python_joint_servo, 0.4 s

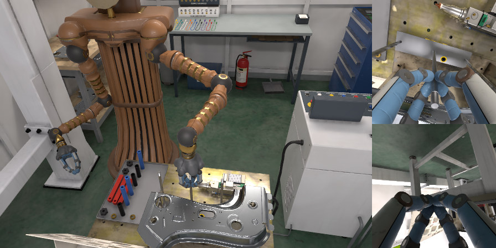R joints 12 -22 20 112 61 -79 -116, 467 -279 -6, 58 58 -58, -7 74 67, 6, tips 0 -14 178, 11 -2 178, 1 11 178, -10 -1 179. L joints 64 81 -90 88 80 -89 -9, 711 488 247, 0 0 -100, -84 54 0, 10, tips 0 15 178, 14 0 179, -1 -15 179, -16 1 179. Torso joints 241. Base. Camera 1513 615 1233, -78 -12 -62, -12 99 -5
right.servo_j([0.211, -0.385, 0.351, 1.954, 1.071, -1.376, -2.018])
right.gripper.move(0.006)
right.move_thumb(0.000, -0.014, 0.178)
right.move_index(0.011, -0.002, 0.178)
right.move_middle(0.001, 0.011, 0.178)
right.move_ring(-0.010, -0.001, 0.179)
left.servo_j([1.108, 1.408, -1.579, 1.529, 1.403, -1.553, -0.151])
left.gripper.move(0.010)
left.move_thumb(0.000, 0.015, 0.178)
left.move_index(0.014, 0.000, 0.179)
left.move_middle(-0.001, -0.015, 0.179)
left.move_ring(-0.016, 0.001, 0.179)
torso.move(0.241)
base.move(0.000, 0.000, 0.000)

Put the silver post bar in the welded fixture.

right.servo_j([0.211, -0.385, 0.350, 1.952, 1.071, -1.375, -2.020])
right.gripper.move(0.000)
right.move_thumb(0.000, -0.011, 0.177)
right.move_index(0.007, -0.002, 0.176)
right.move_middle(0.001, 0.008, 0.176)
right.move_ring(-0.006, 0.000, 0.177)
left.servo_j([1.128, 1.481, -1.503, 1.625, 1.479, -1.641, -0.022])
left.gripper.move(0.040)
left.move_thumb(0.000, 0.034, 0.178)
left.move_index(0.033, 0.000, 0.178)
left.move_middle(0.000, -0.033, 0.178)
left.move_ring(-0.036, 0.001, 0.178)
torso.move(0.243)
